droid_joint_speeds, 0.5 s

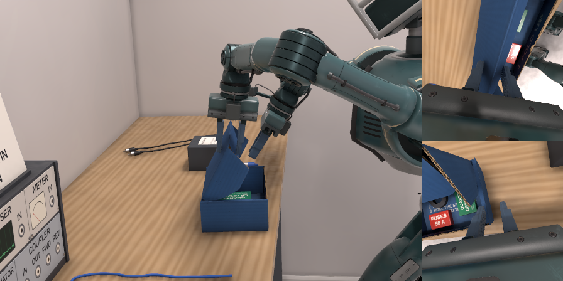R joints 94 50 -89 141 -117 92 93, 387 -157 110, 52 -1 -85, -5 -100 -1, 28. L joints 121 16 -107 95 -69 78 -16, 448 16 175, 14 0 -99, -99 0 -14, 34. Torso joints 294. Base. Camera 418 1414 595, 5 -96 -28, -100 -4 -5

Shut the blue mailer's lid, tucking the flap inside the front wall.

[0.21, 0.52, 0.01, -0.18, 0.47, -0.20, -1.28, 0.73, 0.18, 0.00, -0.17, 0.60, -0.56, -0.32, 0.68, 0.64, -0.003, 0.000, 0.000, 0.000]
